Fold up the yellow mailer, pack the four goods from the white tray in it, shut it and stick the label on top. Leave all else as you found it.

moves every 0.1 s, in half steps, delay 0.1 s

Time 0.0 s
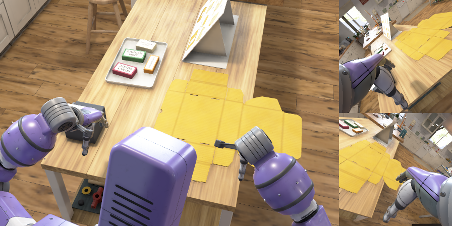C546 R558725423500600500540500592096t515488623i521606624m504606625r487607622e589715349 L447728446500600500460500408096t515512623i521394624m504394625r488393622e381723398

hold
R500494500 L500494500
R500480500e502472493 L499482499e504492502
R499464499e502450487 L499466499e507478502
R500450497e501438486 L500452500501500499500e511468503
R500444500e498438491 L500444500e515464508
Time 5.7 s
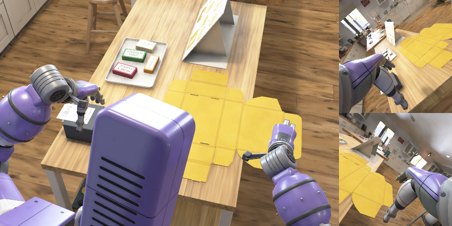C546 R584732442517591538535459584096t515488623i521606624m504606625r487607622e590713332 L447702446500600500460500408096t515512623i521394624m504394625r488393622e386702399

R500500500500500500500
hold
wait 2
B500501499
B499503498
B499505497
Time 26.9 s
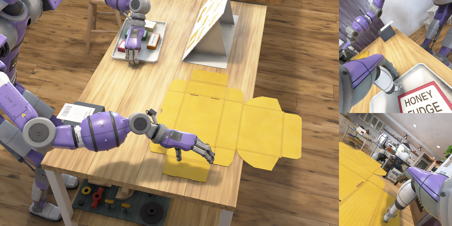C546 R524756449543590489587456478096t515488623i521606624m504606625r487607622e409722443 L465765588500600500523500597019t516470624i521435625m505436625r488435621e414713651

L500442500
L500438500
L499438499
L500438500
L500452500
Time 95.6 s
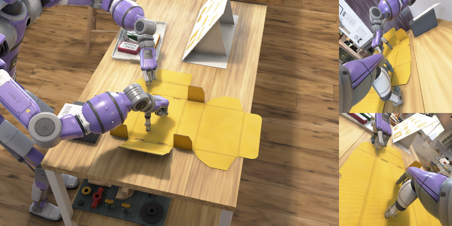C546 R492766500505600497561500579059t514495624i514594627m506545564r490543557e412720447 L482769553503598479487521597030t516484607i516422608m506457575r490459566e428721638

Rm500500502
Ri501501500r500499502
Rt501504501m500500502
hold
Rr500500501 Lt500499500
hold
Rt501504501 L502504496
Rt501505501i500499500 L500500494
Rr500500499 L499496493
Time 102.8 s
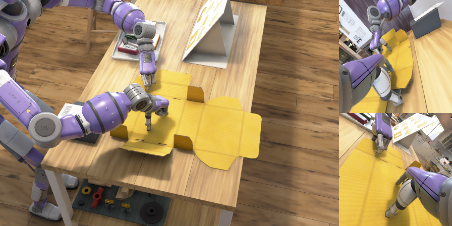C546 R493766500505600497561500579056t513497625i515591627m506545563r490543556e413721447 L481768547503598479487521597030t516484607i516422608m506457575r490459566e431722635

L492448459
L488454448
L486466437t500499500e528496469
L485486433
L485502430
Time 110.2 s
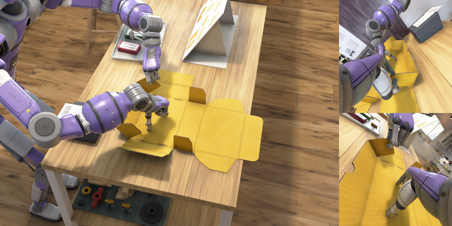C546 R493766500505600496562500579055t512498625i513591627m506545563r490543556e413720447 L489754535512597481509518598000t516462605i519448609m507456563r490457556e442718625

L539530489488510516500
L534534490488510516500
L530536491488510514500t504484492
L523536493491508508500
L514530495496504504500
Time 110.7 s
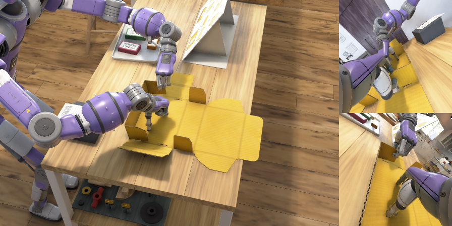C546 R493766500505600496562500579055t512498625i514591627m506545563r490543556e413720447 L497760533496595470515530594000t517461604i519448609m507455563r490457556e446722613

hold
hold
hold
L499506499t502492497i503511492
L499502499t501500500i500501500
L500500500t500501500i500499500
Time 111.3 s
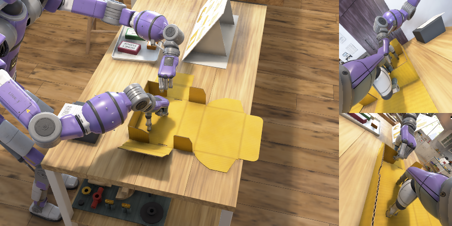C546 R493766500505600496562500579055t512498625i514591627m506545563r490543556e413720447 L498761532495595469515531594000t517461604i519448609m507455563r490457556e447723609

L500498500t500502500i500499500
L496482501t500503501i500498500e504488513
L494464503t500503500i500497500
L494438505t500508501i499488499m500501504r500501504
L497420514t499514502i498484499m500502507r500502506
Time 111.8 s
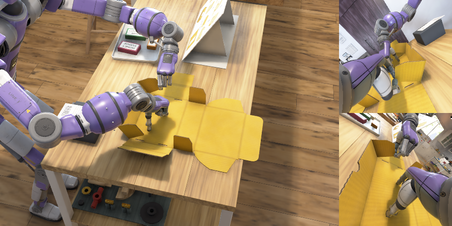C546 R493766500505600496562500579055t512498625i514591627m506545563r490543556e413720446 L497757533495595470516531594000t517465604i519445609m507455563r490457556e448720612

L509438540t498517505i498482499m500502507r500502507
L524470568501498501500t498513505i498486499m500500506r500501505
L533494584503486500500t499508502i499492499m500500504r500500504
L538508590504472499500t500502498m500500503r500500502e476486554
L537524582507460496500
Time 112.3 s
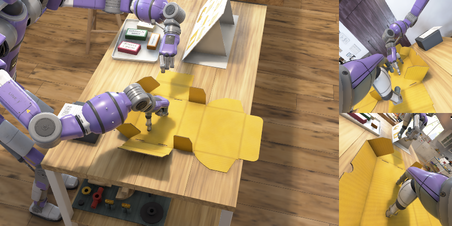C546 R493766500505600496562500579055t512498625i514591627m506545563r490543556e413720446 L501744545497595470512530595030t515484610i516423608m507456572r490460565e447715619

L533536572510450496500t501499498
L531546561512448495500
L529556555512450495500r500500501
L521570541507462496500
L513574523503478497500
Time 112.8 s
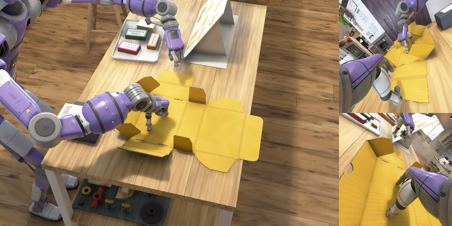C546 R493766500505600496562500579055t512498625i514591627m506545563r490543556e412720446 L510754565511597480472522593029t516484607i516422607m507457574r490460566e437714633

L506566513503490497500
L501548507501496499500
L500530503
L503518497
L503508489
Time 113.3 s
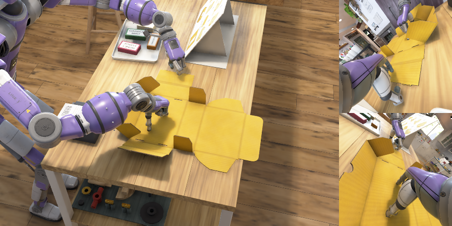C546 R493766500505600496562500579055t512498625i514591627m506545563r490543556e412720446 L511769568514598483462521590029t516484607i516422607m507457574r490460566e434719634

L504504480
L504504478
L505504482e509498492
L503504492
L502504493
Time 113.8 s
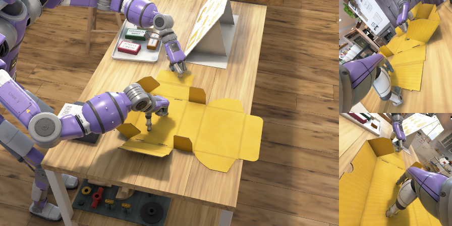C546 R493766500505600496562500579055t512498625i514591627m506545563r490543556e412720446 L512769565515598484462521590030t516484607i516422607m507457574r490460566e436719632

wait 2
L502500493
L500496492
L500490492
L502486493t501498499
L500484492
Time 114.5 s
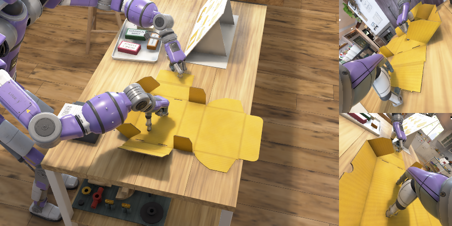C546 R493766500505600496562499579055t512498625i513591627m506545563r490543556e412720446 L512768565515598484462521590031t515485608i516422607m507457574r490460566e436719632

L501482489t502497499
L499480487
L501478486
L499478484t503496498
L498478480
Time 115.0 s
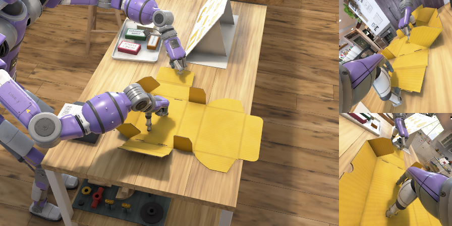C546 R493766500505600496562499579055t512498625i513591627m506545563r490543556e412720446 L512764564515598484462521590031t515485608i516422607m507457574r490460566e436717633

L497478476
L497480473
L496482471
L496488474
L503510497
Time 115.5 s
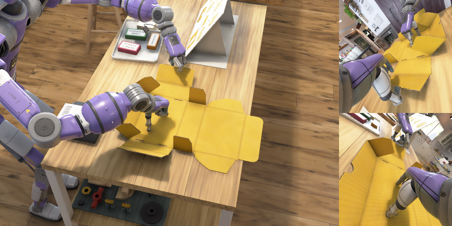C546 R493766500506600497562499579055t512497625i513591627m506545563r490543556e412721446 L511757561515598484462521590029t515484607i516422607m507457574r490460566e437715633

L507536523
L510558534
L509562530
R496522498500500503500 L505546512t501500500
L502526496t500502500
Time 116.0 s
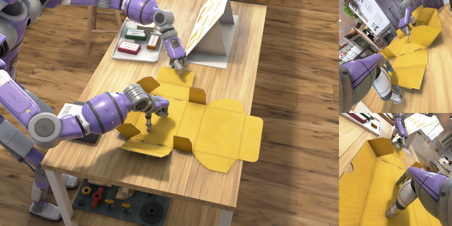C546 R493766500505600497562499579055t512497625i513591627m506545563r490543556e412720446 L513766566514598483463521590027t517481606i516422607m507457574r490460566e436718633

L499512484t499502501
L498504483e506496497
L499502487t499501500
Lt499501500
hold
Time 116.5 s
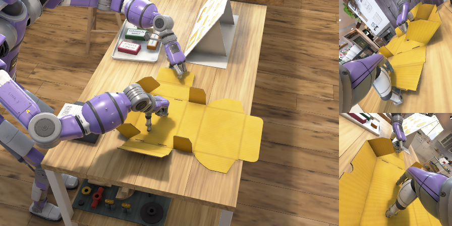C546 R493766500505600497562499578055t512497625i514591627m506545563r490543556e412721446 L512769563515598483462521590029t516483607i516422607m507457574r490460566e436719632

R494522500
L501502501
Lt500501500
L500502497
L498502489
L497492479
L494474470
L495450464
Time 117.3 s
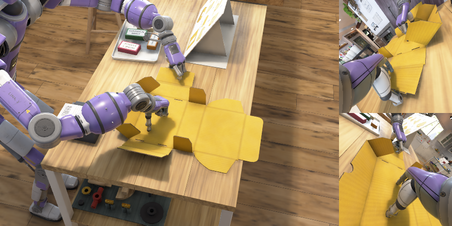C546 R493766500505600497562499578055t512497625i513591627m506545563r490543556e412721446 L511769561515598484462521590030t516484607i516422607m507457574r490460566e437719631

L493430460
L492424456t502499500
L490424450
L487430441
L485438430e530478473
